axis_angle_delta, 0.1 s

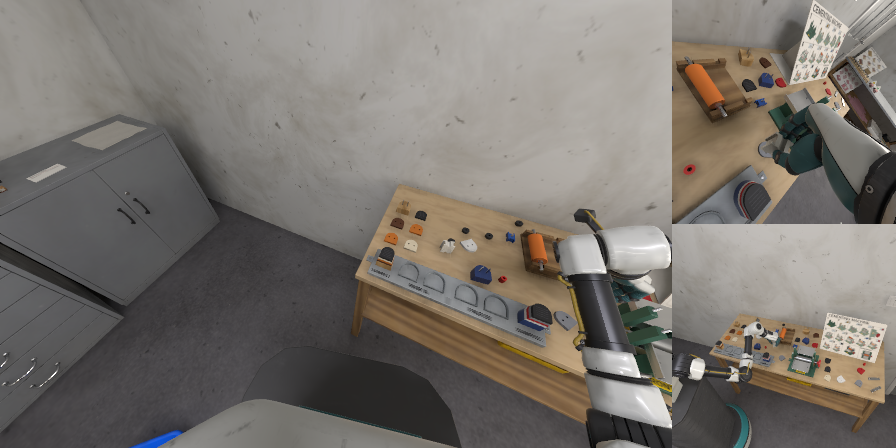R 435 -552 164, 0 0 -100, 25 -97 0, 17, tips 16 31 124, 21 64 125, 4 63 125, -12 58 122, -28 59 109. Base. Camera 75 9 687, 64 13 -76, 19 -98 -1

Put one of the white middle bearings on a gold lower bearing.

position: -1.7 -5.0 1.4; rotation: 0.01 0.00 -1.00 10.0; gripper: 0.2; thumb: 0.2 1.9 -0.7; index: 0.0 -1.3 -0.4; middle: 0.0 -0.7 -0.3; ring: 0.0 0.0 0.0; little: 0.0 0.0 0.0
base: 0.0 0.0 0.0
